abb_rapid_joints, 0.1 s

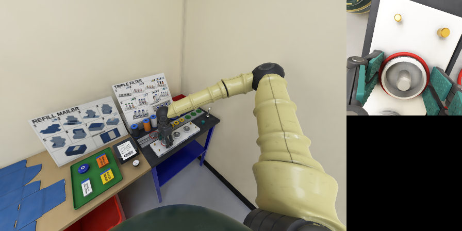R joints 111 39 55 119 95 64 -37, 622 -116 846, 0 0 -100, 93 36 -1, 69. Torso joints 606. Base. Head -16 39. Camera 132 -25 1466, 75 -22 -63, -28 -96 0
MoveAbsJ [111.1,38.5,55.1,119.4,94.8,64.0,-36.6], vmax, fine, tool0;
g_MoveTo 68.9;
Set_torso [605.8];
Set_base [0.0,0.0,0.0];
Set_head [-16.4,38.9];

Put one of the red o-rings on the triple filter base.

MoveAbsJ [111.1,38.5,55.0,119.5,94.4,63.8,-36.8], vmax, fine, tool0;
g_MoveTo 83.0;
